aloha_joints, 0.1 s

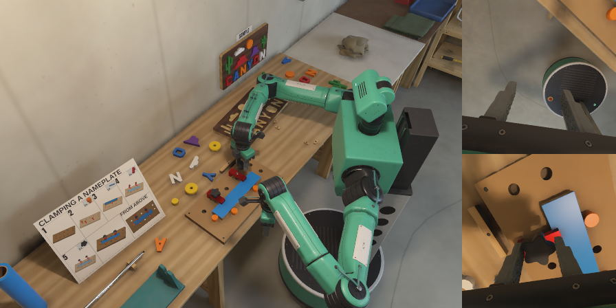R joints 87 18 -82 100 88 -97 -144, 532 12 108, -1 1 -100, -72 70 1, 43. L joints 120 78 -98 129 -72 103 -130, 401 370 218, 1 2 -100, -4 -100 -2, 62. Torso joints 579. Base. Camera 428 1086 1397, 9 -66 -75, -99 -14 0
[2.095, 1.360, -1.704, 2.243, -1.265, 1.804, -2.274, 0.57, 1.514, 0.309, -1.430, 1.741, 1.543, -1.686, -2.515, 0.39, 0.579, 0.000, 0.000, 0.000]

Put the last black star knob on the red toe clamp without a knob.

[2.094, 1.357, -1.704, 2.243, -1.265, 1.803, -2.271, 0.57, 1.514, 0.313, -1.429, 1.745, 1.544, -1.687, -2.512, 0.30, 0.579, 0.000, 0.000, 0.000]
